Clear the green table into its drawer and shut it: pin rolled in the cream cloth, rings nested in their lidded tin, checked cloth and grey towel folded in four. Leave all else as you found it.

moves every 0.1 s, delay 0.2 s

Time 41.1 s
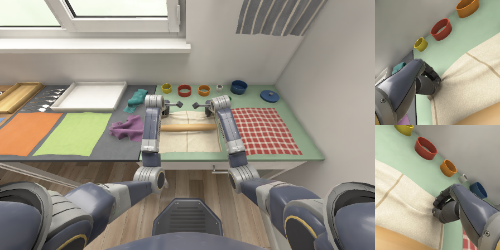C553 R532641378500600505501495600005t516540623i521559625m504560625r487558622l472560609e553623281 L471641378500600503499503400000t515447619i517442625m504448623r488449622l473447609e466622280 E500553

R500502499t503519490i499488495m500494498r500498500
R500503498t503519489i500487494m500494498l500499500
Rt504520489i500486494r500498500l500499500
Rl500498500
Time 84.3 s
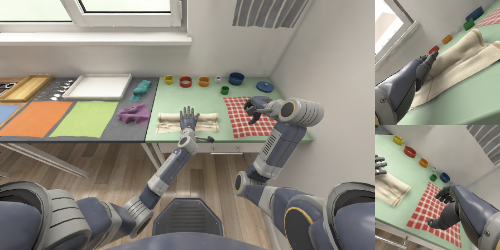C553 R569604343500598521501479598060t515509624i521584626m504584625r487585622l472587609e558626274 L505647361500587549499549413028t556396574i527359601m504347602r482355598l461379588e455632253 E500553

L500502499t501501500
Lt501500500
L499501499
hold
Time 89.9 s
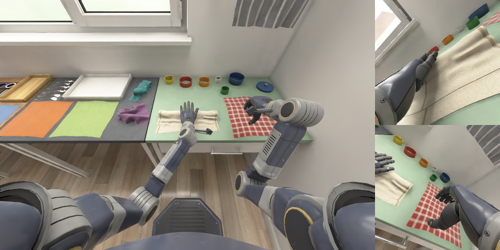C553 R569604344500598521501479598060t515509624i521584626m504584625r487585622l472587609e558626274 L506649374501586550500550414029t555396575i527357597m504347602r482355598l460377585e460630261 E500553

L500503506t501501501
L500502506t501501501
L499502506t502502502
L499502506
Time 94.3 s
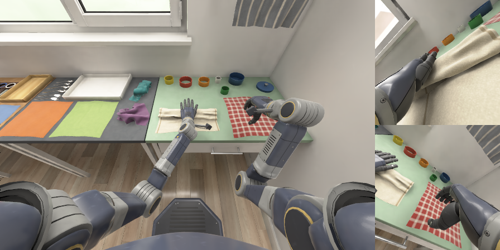C553 R569604343500598521501479598060t515509624i521584626m504584625r487585622l472587609e558626274 L506649380501587550500550413028t553395574i527357597m504347602r482355598l460377585e462629265 E500553

L499502491t498500502
L499502491t499501502
L499503492
L499503494
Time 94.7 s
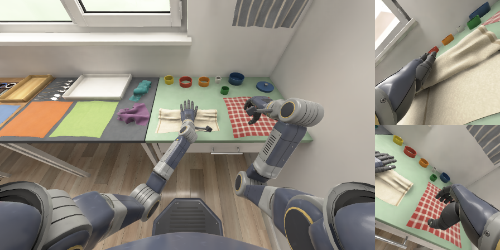C553 R569604344500598521501479598060t515509624i521584626m504584625r487585622l472587609e558626274 L506649376501587550500550413028t552394574i527357597m504347602r482355598l460377585e461630263 E500553

hold
L499502499t499501502
hold
hold
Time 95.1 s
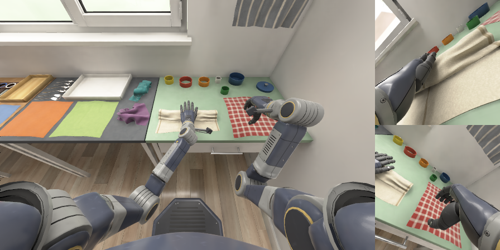C553 R569604344500598521501479598060t515509624i521584626m504584625r487585622l472587609e558626274 L506649375501587550500550413028t550394574i527357597m504347602r482355598l460377585e461630262 E500553

hold
L499502498
L499502494t499500502
L499502491
L499502491t499501501
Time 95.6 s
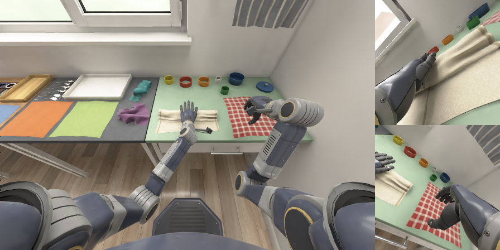C553 R569604344500598521501479598060t515509624i521584626m504584625r487585622l472587609e558626274 L506649374501587550500550413028t550395574i527357597m504347602r482355598l460377585e460630261 E500553

L499502491t498501501
L499502491t500501501
L499502490t505502501
L499502490t504502501
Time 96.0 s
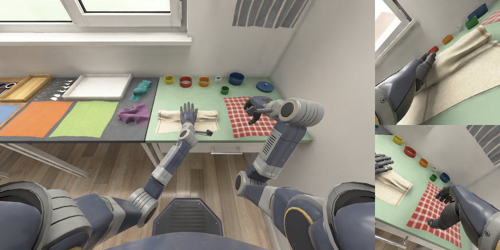C553 R569604344500598521501479598060t515509624i521584626m504584625r487585622l472587609e558626274 L506649371501587550500550413027t548394574i527357597m504347602r482355598l460377585e459631259 E500553

L499502490t504502501
L500502490
L500503491t501501502
L500502491
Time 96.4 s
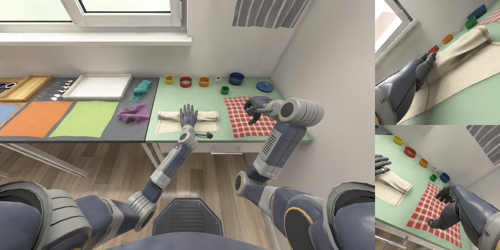C553 R569604344500598521501479598060t515509624i521584626m504584625r487585622l472587609e558626274 L505649367501587550500550413028t551395574i527357597m504347602r482355598l460377585e457632256 E500553

L500502490
L500502490t501502502
L500502491
L500502491
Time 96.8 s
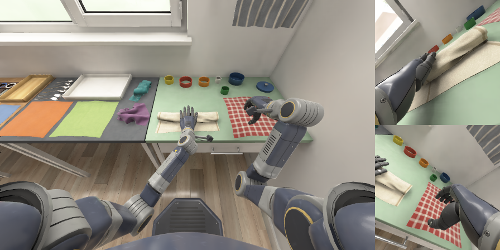C553 R569604344500598521501479598060t515509624i521584626m504584625r487585622l472587609e558626274 L505649363501586550500550414027t550394574i527357597m504347602r482355598l460377585e455632254 E500553

L500502490t500501502
L500502490t501501502
L500502491t501501502
L500501491t500501501
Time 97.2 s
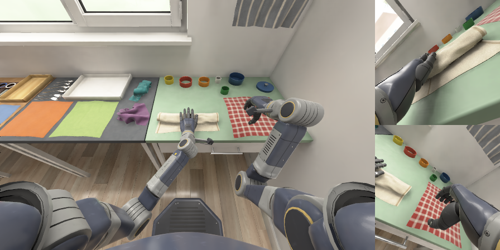C553 R569604344500598521501479598060t515509624i521584626m504584625r487585622l472587609e558626274 L505649360501586550500550414028t550395574i527357597m504347602r482355598l460377584e454633251 E500553

L500501491t500501501l501502502
L500501491t502500500l501502503
L500501490t503499499l500503504
L500501490t504500498
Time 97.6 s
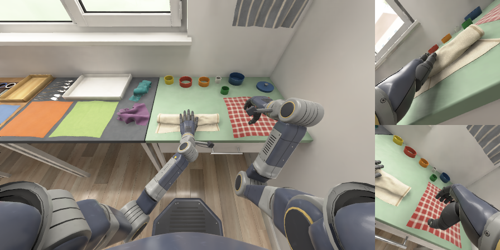C553 R569604344500598521501479598060t515509624i521584626m504584625r487585622l472587609e558626274 L505650356500587550499550413029t551396576i527357597m504347602r482355598l460376583e452633249 E500553

L500502490l500504505
L500502491
L500502491
L500502490l500504505
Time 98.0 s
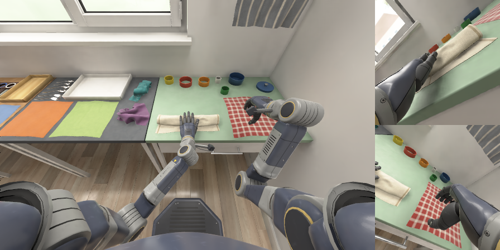C553 R569604344500598521501479598060t515509624i521584626m504584625r487585622l472587609e558626274 L505650352500586550499550414029t555396574i527357596m504347602r482355597l460376584e450633247 E500553

L500502492
Ll500504504
Lr500502501l500502501
Li500502503l500502501
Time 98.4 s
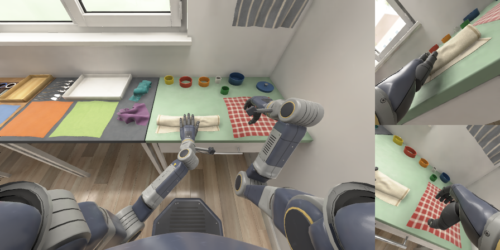C553 R569604344500598521501479598060t515509624i521584626m504584625r487585622l472587609e558626274 L505650349500586551499551414030t555396574i527356595m504347602r482354597l460377586e449633246 E500553

Lr500502501l500502502
Lr500502502
hold
Li500503504r500502503
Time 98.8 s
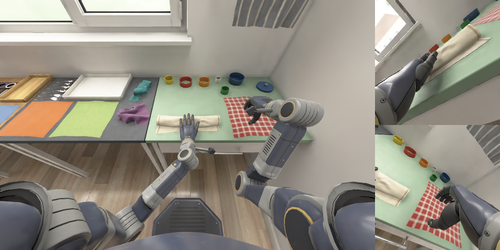C553 R569604344500598521501479598060t515509624i521584626m504584625r487585622l472587609e558626274 L505650349500586551499551414030t555396574i527355595m504347602r482355596l460378586e449633246 E500553

L500499499500500500500l500501501
L500496500499500500500i501504504
L500492500498500499500i501502502
L499489501498500499500r500500501l500498498
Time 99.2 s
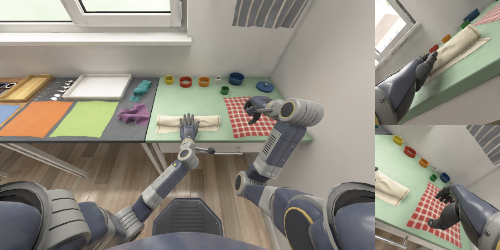C553 R569604344500598521501479598060t515509624i521584626m504584625r487585622l472587609e558626274 L505649349500586551499551414030t555396574i527356597m504347602r482356598l460379587e449633246 E500553

L500487504i500501500r500499499
L500489510i499499499
L499493515r500499499
L499497518i500498498r500499499
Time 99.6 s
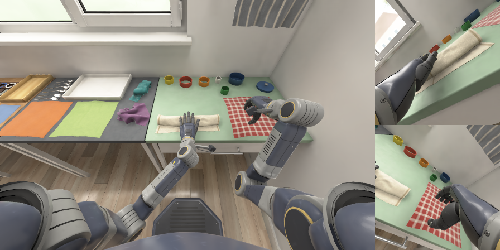C553 R569604344500598521501479598060t515509624i521584626m504584625r487585622l472587609e558626274 L506646350501587549500549413029t555396574i527358599m504347602r482356599l460378586e450633247 E500553

L500498519
L500500517
L499502513
L499504508
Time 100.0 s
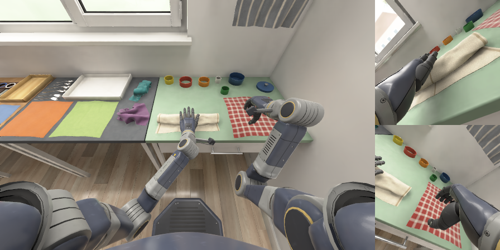C553 R569604343500598521501479598060t515509624i521584626m504584625r487585622l472587609e558626274 L506644359501587549500549413029t555396574i527356597m504347602r482355598l460377585e455632253 E500553

L499507504
L500508502
L499509501
L499506500
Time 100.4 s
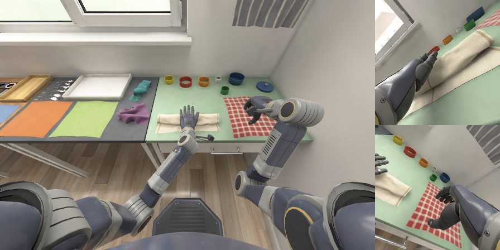C553 R569604343500598521501479598060t515509624i521584626m504584625r487585622l472587609e558626274 L506647362501587549500549413029t555396574i527356596m504347602r482355598l460377585e456632254 E500553

hold
hold
hold
hold
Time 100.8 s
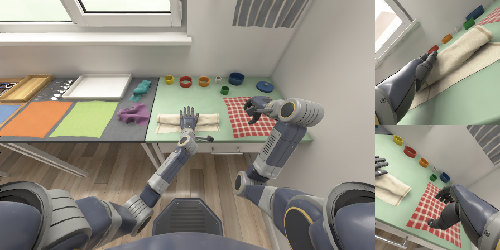C553 R569604343500598521501479598060t515509624i521584626m504584625r487585622l472587609e558626274 L505649363501587549500549413029t555396574i527356596m504347602r482355598l460377585e456632254 E500553

L500501499t500501501
hold
L499502499t500501502
hold
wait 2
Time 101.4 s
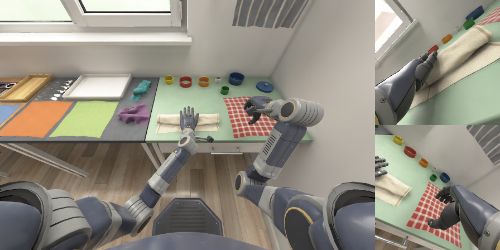C553 R569604344500598521501479598060t515509624i521584626m504584625r487585622l472587609e558626274 L506649363501587550500550413029t555396574i527356596m504347602r482355598l460377585e456632254 E500553

hold
L499502498
L499502495
L499502492
L499502491t500502503
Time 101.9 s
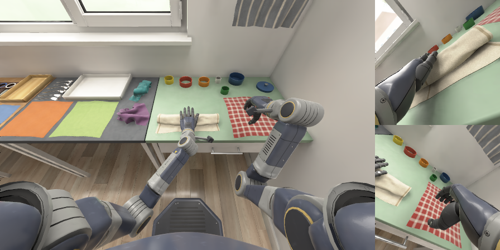C553 R569604344500598521501479598060t515509624i521584626m504584625r487585622l472587609e558626274 L506649362501587550500550413029t555396574i527356596m504347602r482355598l460377585e455632253 E500553

L499502491
L500502491
L500502491t499501502
L499502491
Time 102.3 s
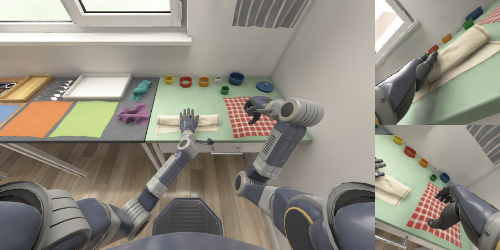C553 R569604344500598521501479598060t515509624i521584626m504584625r487585622l472587609e558626274 L505649359501587550500550413030t556397574i527356596m504347602r482355598l460377585e454633252 E500553

L499502491
L500502491
L500501490
L500501490
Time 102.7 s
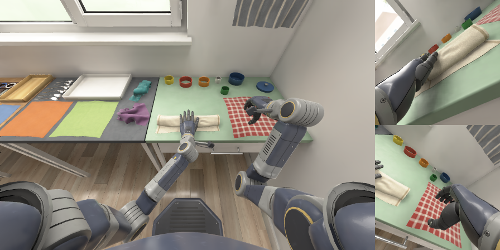C553 R569604344500598521501479598060t515509624i521584626m504584625r487585622l472587609e558626274 L505649355501587550500550413030t555397576i527356596m504347602r482355598l460376584e452633249 E500553

L500502491t500499499l500502502
L500502491
L500502491t500499498l500503503
L500502491
